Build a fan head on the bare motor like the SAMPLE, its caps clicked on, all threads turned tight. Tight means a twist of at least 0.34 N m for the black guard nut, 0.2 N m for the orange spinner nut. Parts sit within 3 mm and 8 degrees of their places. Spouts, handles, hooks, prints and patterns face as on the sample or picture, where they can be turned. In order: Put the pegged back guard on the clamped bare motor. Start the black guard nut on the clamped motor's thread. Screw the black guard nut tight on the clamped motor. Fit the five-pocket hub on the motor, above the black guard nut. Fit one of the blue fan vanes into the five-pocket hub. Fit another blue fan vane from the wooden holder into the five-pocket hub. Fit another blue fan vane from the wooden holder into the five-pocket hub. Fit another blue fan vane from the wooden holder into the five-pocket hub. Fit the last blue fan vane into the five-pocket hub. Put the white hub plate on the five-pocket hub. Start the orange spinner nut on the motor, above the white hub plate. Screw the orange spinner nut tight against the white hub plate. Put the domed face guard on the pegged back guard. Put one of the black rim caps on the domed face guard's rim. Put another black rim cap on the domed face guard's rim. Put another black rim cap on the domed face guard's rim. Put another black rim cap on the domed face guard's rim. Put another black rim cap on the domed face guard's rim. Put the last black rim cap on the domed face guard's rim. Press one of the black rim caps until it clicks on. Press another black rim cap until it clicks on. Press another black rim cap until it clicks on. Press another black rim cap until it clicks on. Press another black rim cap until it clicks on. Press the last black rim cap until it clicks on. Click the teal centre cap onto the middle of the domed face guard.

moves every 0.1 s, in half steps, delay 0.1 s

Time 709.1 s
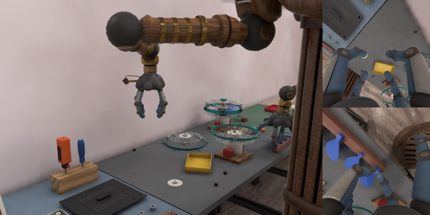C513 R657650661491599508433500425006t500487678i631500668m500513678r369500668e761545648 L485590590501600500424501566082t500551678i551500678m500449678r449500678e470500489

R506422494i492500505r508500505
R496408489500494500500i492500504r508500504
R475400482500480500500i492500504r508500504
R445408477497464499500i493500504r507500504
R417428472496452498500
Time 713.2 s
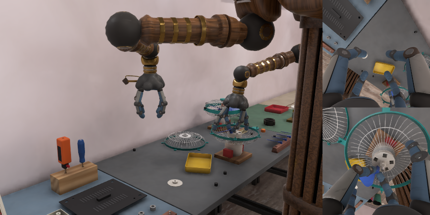C513 R588622636485598491554501416006t500487678i615500677m500513678r385500677e690530686 L485590590501600500424501566082t500551678i551500678m500449678r449500678e471500489

hold
R503498498
R503498498
R502504499
R502510499
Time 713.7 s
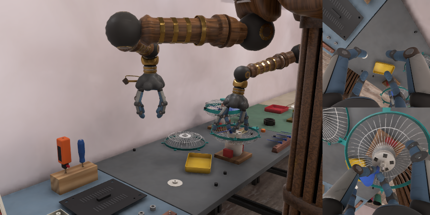C513 R588622636484598492554501416006t500487678i615500677m500513678r385500677e690531686 L485590590501600500424501566082t500551678i551500678m500449678r449500678e471500489

R503512498500498500500
R504510500
hold
Rm499487493
hold
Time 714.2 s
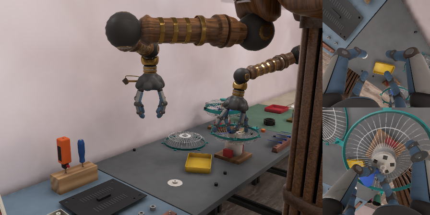C513 R588625636485598491555501416006t500487678i615500677m500513678r385500677e690532686 L485590590501600500424501566082t500551678i551500678m500449678r449500678e471500489

hold
Rt500505497m500493496
Rt500501500m501500500
Rt500499500m500501500
Rt500498500m500501500
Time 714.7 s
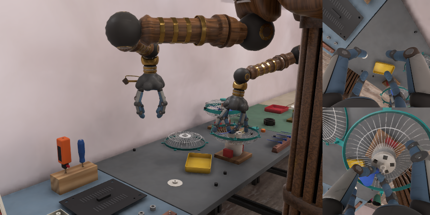C513 R588625636485598491555501416009t500486679i615500677m500514679r385500677e690532686 L485590590501600500424501566082t500551678i551500678m500449678r449500678e471500489

Rt500498499m500502499
Rt500497499m500503499
Rt500495500i513500494m500506500r487500494
Rt500495501i517500491r483500491
Ri517500490m500504501r483500490
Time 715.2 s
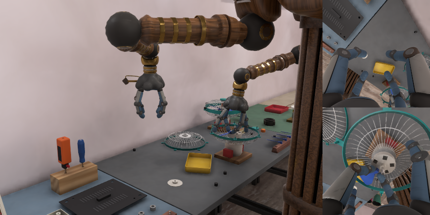C513 R588625636485598491555501416018t500481678i622500674m500519678r378500674e690532686 L485590590501600500424501566082t500551678i551500678m500449678r449500678e471500489

Ri516500489r484500489
R503496498i514500490r486500490
R504490500i510500492r490500492
R505482501i505500496r495500495
R508472502i505500496r498500498
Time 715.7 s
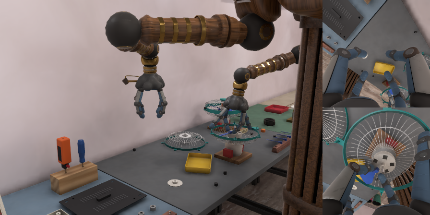C513 R588624636484598491555501416023t500479679i640500663m500521679r356500660e690531686 L485590590501600500424501566082t500551678i551500678m500449678r449500678e471500489

R516450507500502500500i506500494r497500497
R523424512500504500500i506500495r497500497
R544414520499512498500r495500496e546442508
R574424531500526496500r497500497e577442501
R596458541499538494500
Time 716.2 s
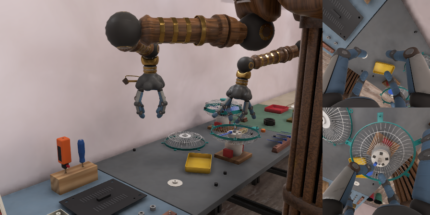C513 R595607640484598493549501413023t500479679i646500657m500521679r358500661e703519687 L485590590501600500425501566082t500551678i551500678m500449678r449500678e471500489

R609500547499546494500r495500496
R613534547499550494500r495500496
R608552546499552494500
R602560544500552496500r497500497
R601562542501550497500
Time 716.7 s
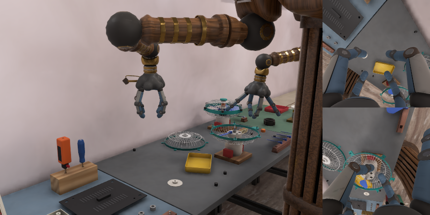C513 R621610651487599497510498401023t500479679i647500657m500521679r355500659e729521679 L485590590501600500425501566082t500551678i551500678m500449678r449500678e471500489

R603562541501550497500
R604562543502550496500
R604564543502548496500
R600564541501548497500
R595566539502546499500
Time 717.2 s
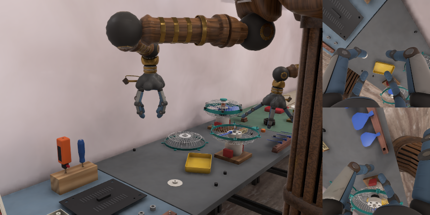C513 R649627663489599503463499407023t500479679i647500657m500521679r354500657e757529659 L485590590501600500424501566082t500551678i551500678m500449678r449500678e471500489

R587566537502542499500
R566558529502534499500
R541544518502520499500
R517526509502510499500
R506510503
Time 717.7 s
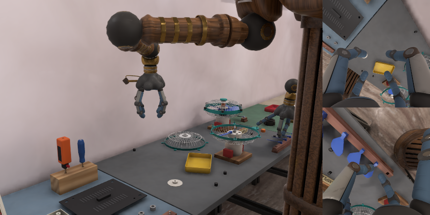C513 R669645672491599507434499425023t500479679i647500657m500521679r354500657e769537642 L485590590501600500424501566082t500551678i551500678m500449678r449500678e470500489

hold
hold
hold
hold
hold
R497500499
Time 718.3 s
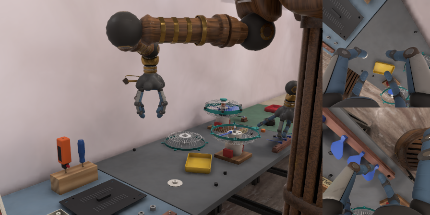C513 R669645673491599508433500426023t500479679i647500657m500521679r354500657e769537642 L485590590501600500424501566082t500551678i551500678m500449678r449500678e470500489

hold
R499498498
hold
hold
hold
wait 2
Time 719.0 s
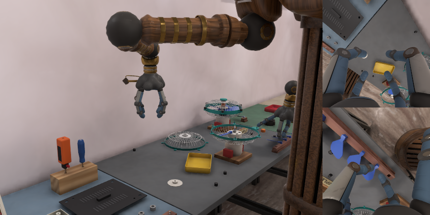C513 R669645673491599508433500426023t500479679i647500657m500521679r354500657e769537642 L485590590501600500424501566082t500551678i551500678m500449678r449500678e470500489

R502508499
R500516500
R497526499501498502500
R497530499
R500524500
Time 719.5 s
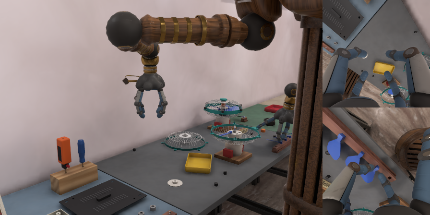C513 R668651673491599508434500425023t500479679i647500657m500521679r354500657e768540642 L485590590501600500424501566082t500551678i551500678m500449678r449500678e470500489

R500514500
R500508500
hold
hold
Rt500502500m500498500
Rt500504500m500496500
